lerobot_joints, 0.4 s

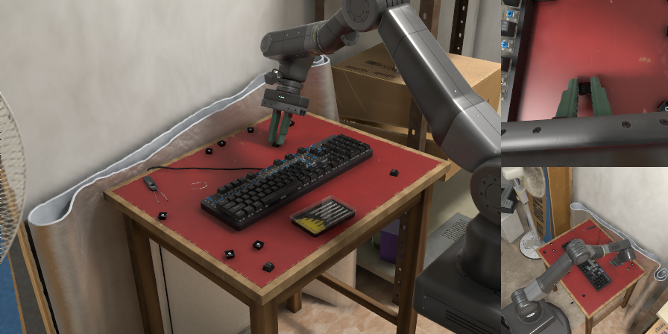R joints 10 62 48 27 82 63, 692 -66 19, -8 47 -88, 98 18 1, 16. Torso joints 323. Base. Camera -246 918 710, 63 -60 -49, -71 -71 -5
{"j1.pos": 9.9, "j2.pos": 61.7, "j3.pos": 47.6, "j4.pos": 27.2, "j5.pos": 82.0, "j6.pos": 62.9, "grip.pos": 14, "t1.pos": 322.8, "forward.pos": 0.0, "left.pos": 0.0, "turn_left.pos": 0.0}

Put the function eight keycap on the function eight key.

{"j1.pos": 9.1, "j2.pos": 61.5, "j3.pos": 45.9, "j4.pos": 26.0, "j5.pos": 85.9, "j6.pos": 59.6, "grip.pos": 12, "t1.pos": 322.8, "forward.pos": -0.1, "left.pos": 0.2, "turn_left.pos": 0.0}
